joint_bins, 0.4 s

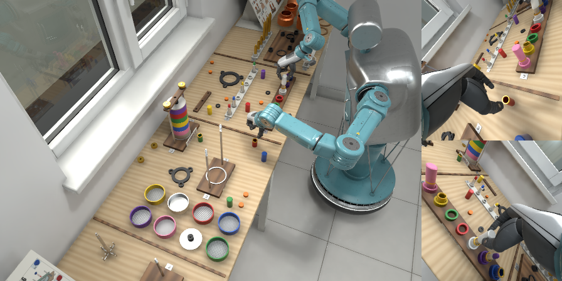R joints 139 18 -98 124 79 -86 107, 476 -20 114, -1 0 -100, 100 0 -1, 8, tips 15 30 124, 15 61 125, 7 45 63. L joints 125 70 -97 98 111 -62 -25, 581 317 92, 0 0 -100, -64 77 0, 24, tips 15 -20 124, 15 -74 125, 6 -43 74. Torso joints 107. Base. Camera 541 1281 1177, 15 -63 -76, -98 -17 -5

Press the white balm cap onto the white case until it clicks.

128 127 124 129 126 131 131 0 128 128 128 128 128 128 128 128 128 128 128 128 128 128 128 128 64 128 128 128 128 128 128 128 128 128 128 128 128 128
